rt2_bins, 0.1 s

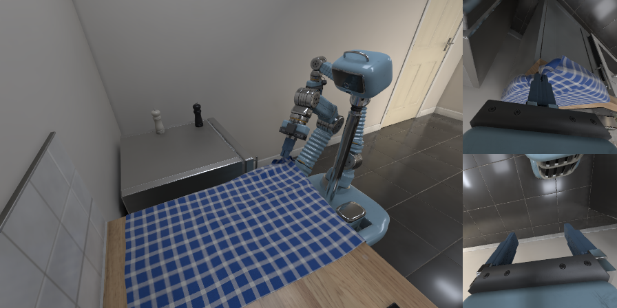R 425 -203 931, 0 0 -100, 0 100 0, 94. L -42 355 953, -22 50 -84, -92 -40 0, 2. Camera -575 806 1405, 77 -33 -55, -41 -91 -4

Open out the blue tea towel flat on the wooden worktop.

0 128 128 128 128 128 128 0 129 127 126 128 128 128 140
